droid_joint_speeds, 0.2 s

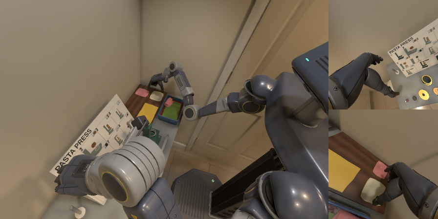R joints 9 49 40 72 -5 -84 -43, 582 -439 873, 0 1 -100, 100 -6 -1, 67, tips 15 -9 124, 15 103 125, 7 43 74, -10 40 66, -22 39 60. L joints 50 95 -45 84 69 -103 25, 537 293 1186, 0 0 -100, -100 0 0, 96, tips 15 12 123, 21 -106 124, 4 -106 125, -13 -107 122, -28 -104 102. Torso joints 548. Base. Camera 387 378 1603, 8 -66 -74, -96 -26 12

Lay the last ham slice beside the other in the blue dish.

[0.22, 0.46, -0.16, -1.14, -0.16, 0.66, 0.16, 0.30, 0.000, 0.000, 0.000, 0.000, 0.000, 0.000, 0.000, 0.000, 0.000, 0.000, 0.000, 0.000, 0.000, 0.000, 0.000, 0.00, 0.00, 0.00, 0.00, 0.00, 0.00, 0.00, 0.00, 0.000, 0.000, 0.000, 0.000, 0.000, 0.000, 0.000, 0.000, 0.000, 0.000, 0.000, 0.000, 0.000, 0.000, 0.000, 0.000, 0.000, 0.000, 0.00]
